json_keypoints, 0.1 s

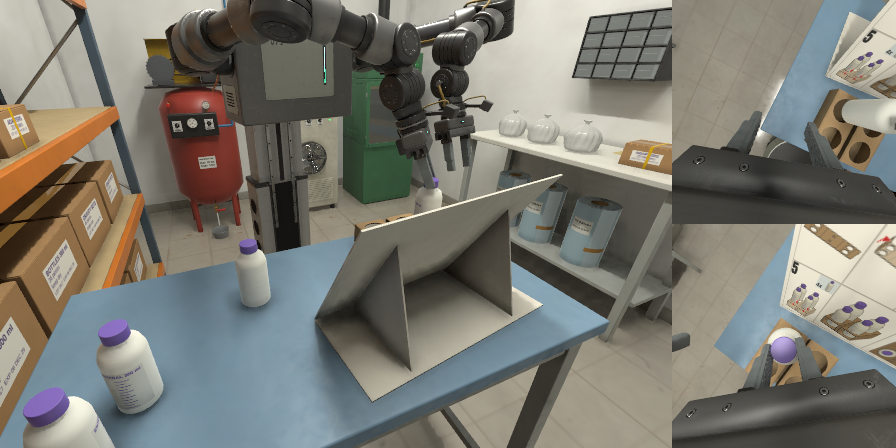R 535 118 1050, 30 24 -92, 63 -78 0, 31. L 476 292 1045, 32 2 -95, 8 -100 0, 60. Base. Camera 1018 -436 1294, -76 47 -45, 53 85 -1
{"right": {"points": [499.0, 89.2, 1160.6, 519.3, 138.2, 1050.0, 551.4, 98.2, 1050.0]}, "left": {"points": [437.8, 289.0, 1159.0, 479.0, 251.9, 1045.2, 472.3, 331.9, 1045.0]}, "base": [0.0, 0.0, 0.000]}

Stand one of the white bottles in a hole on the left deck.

{"right": {"points": [498.1, 100.5, 1160.6, 526.9, 138.1, 1049.8, 540.4, 122.0, 1049.9]}, "left": {"points": [437.7, 288.6, 1159.1, 478.9, 251.4, 1045.3, 472.2, 331.4, 1045.1]}}
